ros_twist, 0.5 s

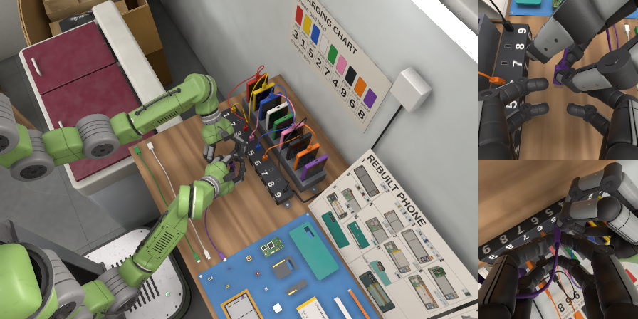R 568 -19 133, 70 38 -61, 3 83 56, 2, tips 19 -10 145, 18 8 145, -18 4 147, -18 -5 147. L 563 12 93, 0 -62 -78, -100 0 0, 24, tips 18 20 131, 18 -20 131, -18 -20 130, -18 19 130. Base. Camera 366 -433 1172, 19 37 -91, 87 -49 -2

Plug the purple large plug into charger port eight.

right_twist: {linear: {x: 0.030, y: -0.030, z: -0.012}, angular: {x: -0.23, y: 0.03, z: 0.02}}
right_gripper: {position: 0.000}
right_thumb: {thumb_x: 0.000, thumb_y: 0.000, thumb_z: 0.000}
right_index: {index_x: 0.000, index_y: 0.000, index_z: 0.000}
right_middle: {middle_x: 0.000, middle_y: 0.000, middle_z: 0.000}
right_ring: {ring_x: 0.000, ring_y: 0.000, ring_z: 0.000}
left_twist: {linear: {x: -0.003, y: 0.027, z: 0.004}, angular: {x: -0.18, y: -0.04, z: 0.10}}
left_gripper: {position: 0.024}
left_thumb: {thumb_x: 0.000, thumb_y: 0.000, thumb_z: 0.000}
left_index: {index_x: 0.000, index_y: 0.000, index_z: 0.000}
left_middle: {middle_x: 0.000, middle_y: 0.000, middle_z: 0.000}
left_ring: {ring_x: 0.000, ring_y: 0.000, ring_z: 0.000}
cmd_vel: {linear: {x: 0.000, y: 0.000}, angular: {z: 0.000}}
